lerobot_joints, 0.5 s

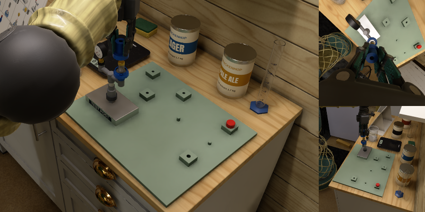R joints 144 45 42 97 -55 -84 -172, 730 -328 270, -1 0 -100, 44 -90 0, 25. Torso joints 594. Camera 123 -903 827, 60 43 -68, 63 -77 6
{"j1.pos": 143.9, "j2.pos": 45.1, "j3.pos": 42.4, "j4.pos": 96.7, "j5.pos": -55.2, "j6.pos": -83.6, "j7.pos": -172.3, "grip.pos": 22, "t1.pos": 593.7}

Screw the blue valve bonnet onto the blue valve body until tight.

{"j1.pos": 134.7, "j2.pos": 49.6, "j3.pos": 55.4, "j4.pos": 97.0, "j5.pos": -62.6, "j6.pos": -89.3, "j7.pos": -172.3, "grip.pos": 18, "t1.pos": 594.3}
